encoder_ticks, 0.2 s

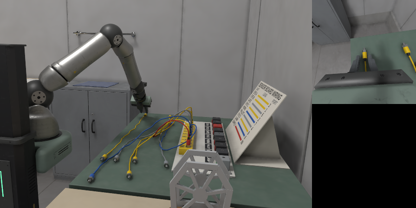R joints 52 47 28 100 71 3 74, 645 -290 39, 67 -4 -74, -6 -100 0, 24. Torso joints 520. Base. Camera -896 -620 413, 97 16 -21, 17 -98 3
2643,2586,2369,3180,2855,2080,2893,24,520,0,0,2048

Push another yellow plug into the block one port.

2784,2684,2573,3188,2633,1961,2987,24,520,0,0,2048
